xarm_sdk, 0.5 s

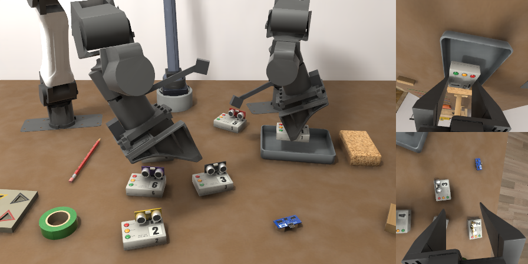R 437 -25 124, 16 45 -88, 95 18 26, 75. L 288 229 55, 15 40 -91, -94 34 0, 49. Camera 1000 -105 480, -86 15 -49, 17 99 0
right.set_servo_cartesian([436.8, -24.5, 124.4, 163.4, -23.3, 107.6])
right.set_gripper_position(850)
left.set_servo_cartesian([287.8, 229.3, 55.2, -180.0, 25.0, -110.0])
left.set_gripper_position(560)

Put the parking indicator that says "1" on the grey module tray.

right.set_servo_cartesian([436.9, -24.4, 124.5, 163.5, -23.2, 107.6])
left.set_servo_cartesian([280.6, 248.1, 22.6, -180.5, 25.1, -105.6])
left.set_gripper_position(446)
